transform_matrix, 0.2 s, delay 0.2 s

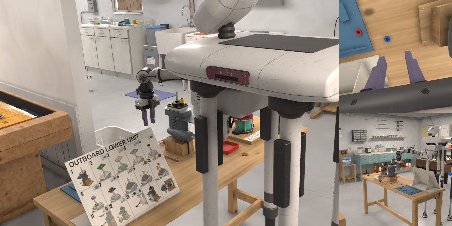R 752 -106 230, 0 0 -100, 7 -100 0, 33. Base. Camera -610 892 858, 73 -60 -33, -65 -75 -7
matrix: 0.998 0.066 0.003 0.752 0.066 -0.998 0.002 -0.106 0.003 -0.002 -1.000 0.230; gripper: 0.033
base: 0.000 0.000 0.000

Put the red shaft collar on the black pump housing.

matrix: 0.998 0.067 0.006 0.766 0.067 -0.998 0.005 -0.032 0.007 -0.004 -1.000 0.140
